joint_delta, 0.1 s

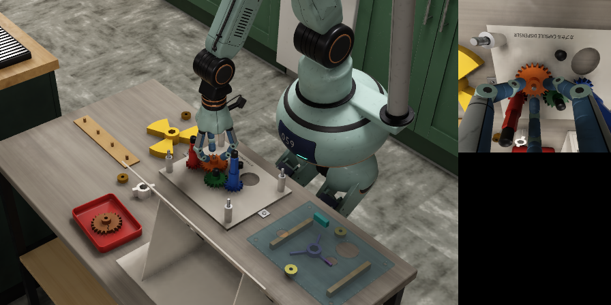R joints 1 9 131 1 29 -63, 326 -2 45, -1 0 -100, 46 89 0, 32, tips 0 -24 147, 20 11 146, -21 12 146. Torso joints 165. Base. Camera 1171 1030 1115, -51 -59 -63, -77 64 2

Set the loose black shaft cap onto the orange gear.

R490473508496520485498t500501499i499500500m500500500 B500500500
